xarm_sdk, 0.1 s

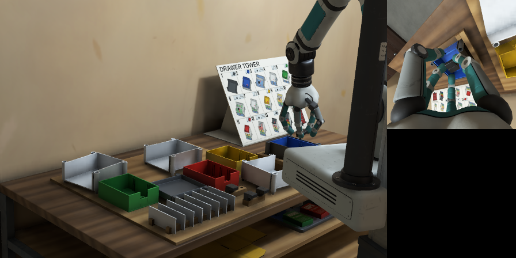R 586 -107 943, 9 -19 -98, 92 40 0, 54, tips 0 -36 146, 17 -6 152, 20 28 147, -20 28 147, -18 -5 151. Base. Camera -932 890 1447, 89 -37 -28, -37 -93 5
arm.set_servo_cartesian([586.5, -107.3, 943.2, 179.9, 12.1, 113.4])
arm.set_gripper_position(291)
arm.move_thumb(0.0, -36.2, 146.3)
arm.move_index(16.7, -6.3, 151.6)
arm.move_middle(20.0, 27.7, 146.5)
arm.move_ring(-20.2, 28.4, 146.6)
arm.move_little(-17.5, -4.9, 151.2)
base.move(0.0, 0.0, 0.0)

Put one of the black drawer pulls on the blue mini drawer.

arm.set_servo_cartesian([593.9, -141.6, 928.8, 180.0, 13.7, 113.4])
arm.set_gripper_position(292)
arm.move_thumb(0.0, -36.3, 146.3)
arm.move_index(9.9, -5.3, 149.0)
arm.move_middle(19.9, 27.8, 146.5)
arm.move_ring(-20.3, 29.0, 145.9)
arm.move_little(-11.0, -3.6, 148.1)
base.move(-0.1, -0.2, 0.0)
